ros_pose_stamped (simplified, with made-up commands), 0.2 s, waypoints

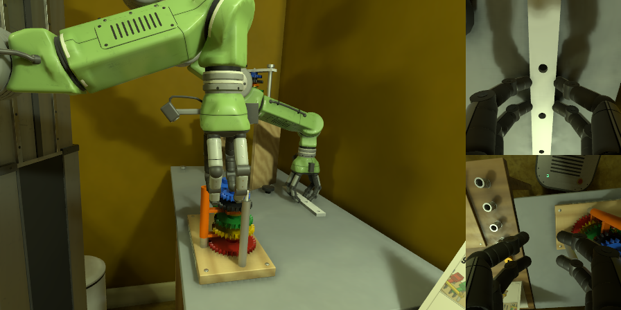R 316 -135 197, 6 1 -100, -18 98 0, 35, tips 18 -25 147, 18 25 147, -18 25 146, -18 -25 146. L 587 364 14, 0 0 -100, 98 21 0, 26, tips 19 20 146, 18 -22 146, -18 -22 146, -18 20 146. Base. Camera 320 -546 335, 2 98 -20, 100 0 5
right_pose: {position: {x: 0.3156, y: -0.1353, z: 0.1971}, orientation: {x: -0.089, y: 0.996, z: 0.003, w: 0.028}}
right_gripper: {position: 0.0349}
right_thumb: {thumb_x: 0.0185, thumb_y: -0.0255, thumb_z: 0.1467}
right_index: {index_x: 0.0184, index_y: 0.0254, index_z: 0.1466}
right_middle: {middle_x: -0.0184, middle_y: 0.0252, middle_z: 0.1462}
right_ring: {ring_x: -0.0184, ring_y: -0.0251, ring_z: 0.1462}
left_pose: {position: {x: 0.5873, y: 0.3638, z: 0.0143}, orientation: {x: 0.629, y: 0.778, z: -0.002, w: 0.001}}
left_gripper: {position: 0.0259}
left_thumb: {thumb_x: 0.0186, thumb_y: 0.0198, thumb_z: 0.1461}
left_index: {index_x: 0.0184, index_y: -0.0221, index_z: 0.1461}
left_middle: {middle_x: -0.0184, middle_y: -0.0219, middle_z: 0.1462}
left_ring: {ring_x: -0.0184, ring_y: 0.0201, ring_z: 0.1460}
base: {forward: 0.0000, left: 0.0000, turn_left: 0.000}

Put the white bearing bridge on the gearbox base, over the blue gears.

right_pose: {position: {x: 0.3160, y: -0.1346, z: 0.1966}, orientation: {x: -0.089, y: 0.996, z: 0.003, w: 0.028}}
right_gripper: {position: 0.0351}
right_thumb: {thumb_x: 0.0185, thumb_y: -0.0259, thumb_z: 0.1467}
right_index: {index_x: 0.0184, index_y: 0.0257, index_z: 0.1466}
right_middle: {middle_x: -0.0184, middle_y: 0.0247, middle_z: 0.1458}
right_ring: {ring_x: -0.0184, ring_y: -0.0246, ring_z: 0.1458}
left_pose: {position: {x: 0.5874, y: 0.3637, z: 0.0143}, orientation: {x: 0.628, y: 0.778, z: -0.003, w: 0.001}}
left_gripper: {position: 0.0109}
left_thumb: {thumb_x: 0.0186, thumb_y: -0.0030, thumb_z: 0.1362}
left_index: {index_x: 0.0184, index_y: 0.0104, index_z: 0.1315}
left_middle: {middle_x: -0.0184, middle_y: 0.0110, middle_z: 0.1313}
left_ring: {ring_x: -0.0184, ring_y: -0.0100, ring_z: 0.1315}
base: {forward: -0.0004, left: -0.0004, turn_left: 0.000}
